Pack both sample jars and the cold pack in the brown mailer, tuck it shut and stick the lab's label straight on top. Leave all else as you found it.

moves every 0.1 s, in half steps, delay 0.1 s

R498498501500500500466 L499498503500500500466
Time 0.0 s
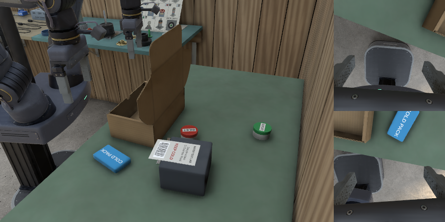C533 R440583405500600500485500401110e364518425 L468592497500600500486500401110e413520551

L510498524
L525500561
L537500586
L541498596
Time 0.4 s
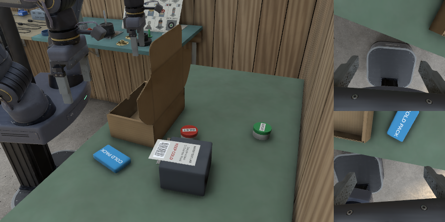C533 R440583405500600500485500401101e365518425 L473592507500600500486500401084e413520556

L539498592
L540498594
L541498591
L542498593
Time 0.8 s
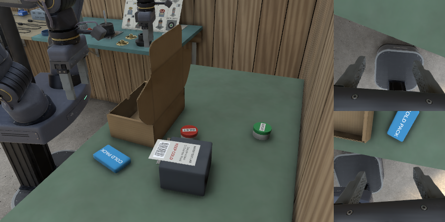C533 R440583405500600500485500401076e365518425 L481592526500600500486500401076e413520562

L540500594
L539500592
L529500568
L514500535
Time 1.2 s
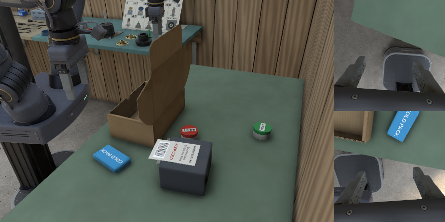C533 R440583405500600500485500401076e364518425 L489592544500600500486500401076e415522566

hold
hold
L497498499
hold
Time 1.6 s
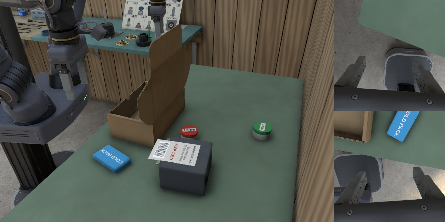C533 R440583405500600500485500401076e364518425 L490592545500600500486500401076e416522567

hold
R497498503 L496498500
hold
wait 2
B501500499
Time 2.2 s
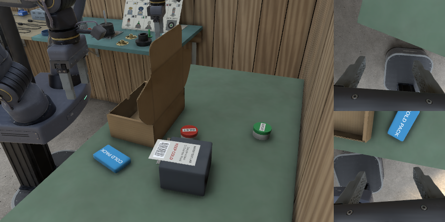C533 R440583405500600500485500401076e364518425 L490592544500600500486500401076e415522567

L498498501 B508498495
B519493486
B532488477
B543484468
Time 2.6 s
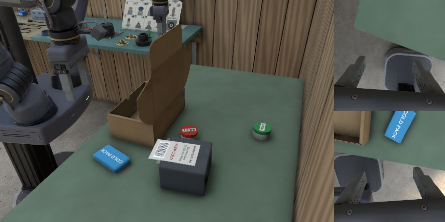C533 R442582399500600500482500402076e368518421 L497592536500600500482500402076e424522561

B552482462
B558479458
B560478456
B560478456
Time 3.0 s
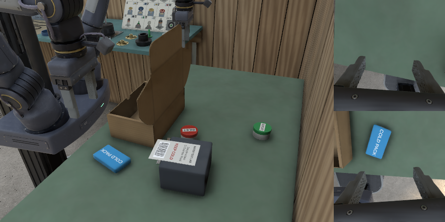C533 R451583377500600500470500404076e379518408 L522592507500600500471500404076e452522540

R496498500 B556479459
B550482463
B542485469
B530490478
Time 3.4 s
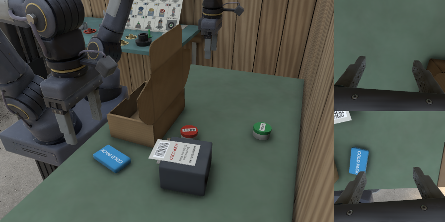C533 R457583355500600500460500409076e388518395 L542592476500600500460500408076e474522519

B517494488
hold
hold
hold
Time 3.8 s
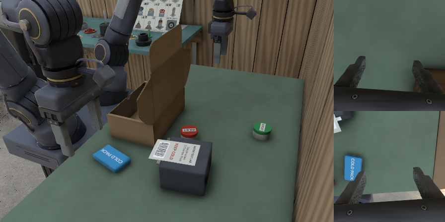C533 R457582353500600500458500409076e389518393 L543592472500600500458500409076e478522515

hold
hold
hold
hold
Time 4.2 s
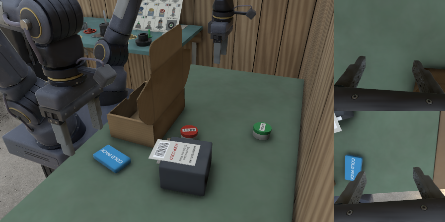C533 R457582353500600500458500409076e390518393 L544592472500600500458500409076e479522514

R509542518500504500500 L509512475497514497496
R520584535500508500500 L522524448491528495500
R523606547500512500500 L530532434491536493500
R514600550499514498500 L530528436491536493500
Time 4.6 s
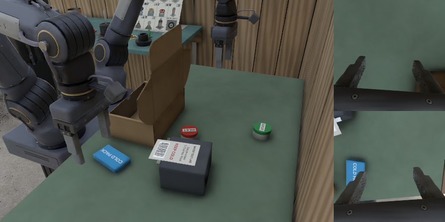C533 R460596358500600500454500411076e392518391 L548596464502600496445498417072e483524511

R502602558499512498500 L528528435491536493500
R492596561500510500500 L528528435489536494500
R484574578500512500500 L528530435488536492500
R481548596500518500500 L527528438490536491500
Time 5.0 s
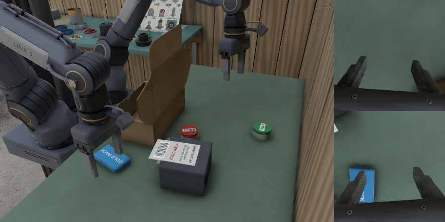C533 R459617374500600500445500417076e395518391 L555603448505599487423496437072e490529505

R479526610499520498500 L527528438490536491500
R482516606499520498500 L528530437491536493500
R488508567500514500500 L527532433491536493500
R495502526 L525530434491536493500
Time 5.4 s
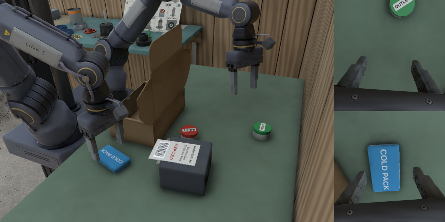C533 R456620391500600499436499423076e391517393 L560609436505598480410496456072e498537498

L526528436489536494500
L527526438489534494500
L526528440490534491500
L521528444491532493500
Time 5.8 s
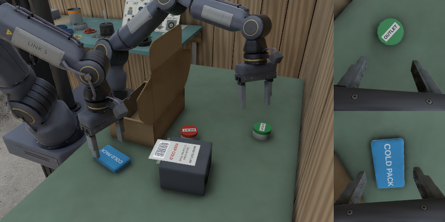C533 R456620391500600500435500424076e391517393 L566616421504596471401499484072e505547491

L512518465494520496500
L504506488
hold
hold
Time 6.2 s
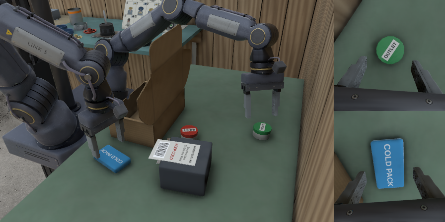C533 R456620391500600500435500424076e391517393 L567618418503595470401500490072e507552488

R499518503 L498514486
R499538503 L500532472
R499548503500502500500 L499546470
R501542502500502500476 L499542481499502498475
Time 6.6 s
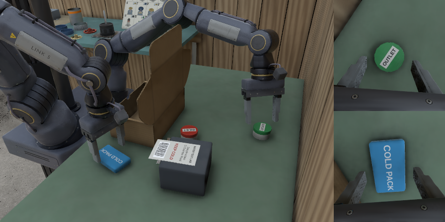C533 R456628391500600500435500424076e396518391 L567625413503595470401500489072e509556484

R499526503 L499526492
R498512501 L499510498
L498500501
hold
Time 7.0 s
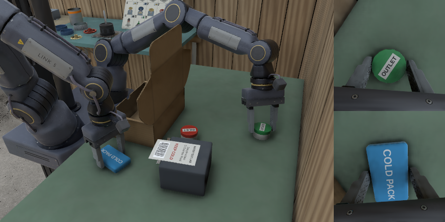C533 R456630391500600500435500424058e399518391 L567627412503595469400500490052e509557484

hold
hold
R501498502500500500494 L498498501500500500495
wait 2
R498498501
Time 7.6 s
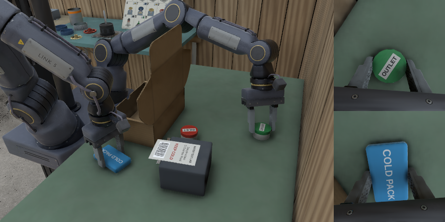C533 R457630391499600500435499424057e400518390 L567627412503595469400500490052e509557483

R498492501 L498492501496498501500
R501456504499498498500 L496464501484494504500
R506418510499496498500 L493434505473488509500
R513400523500492500500 L482422525470486516500
R522402534500488500500 L471430546470486523500
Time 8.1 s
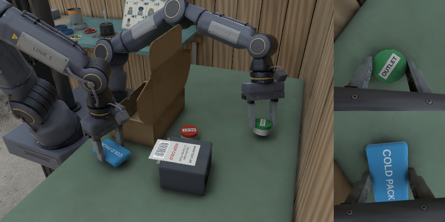C533 R457619392500600499436500423057e391517393 L566618413501591458401494485052e509551493

R532416547500482500500 L461448574478486526500
R539428560500478500500 L451462593489486526500
R543444575501478502500 L449472604497486525500
R544464582500480500500 L453480607504486520500
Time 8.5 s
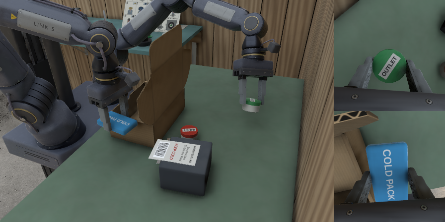C533 R466602405500600499448499414057e393517393 L557608431490583446407473475052e504541512

R543482591502482499500 L456482615510484513500
R538496595502486499500 L458482614515482509500
R535510598502492499500 L458480614517480506500
R530520585500496500500 L456482610519480503500
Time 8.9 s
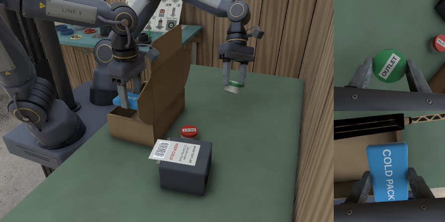C533 R474600422500600500457500410057e406517395 L549605452490586450413469463052e491531525

R519522537 L448480607522480500500
R509516490 L442478601523480499500
R500508474501500497500 L427474592525480498500
R498502486 L413476578526482496500
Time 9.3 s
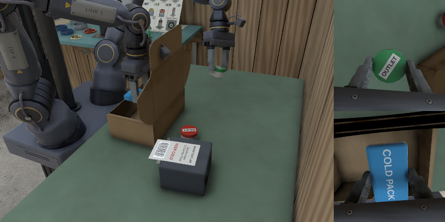C533 R478604428499600500458500409057e411517396 L538601473497593462419475446052e472522533

L401482553527486493500
L393488528529488493500
L396494492527490491500
L409500466520492490500
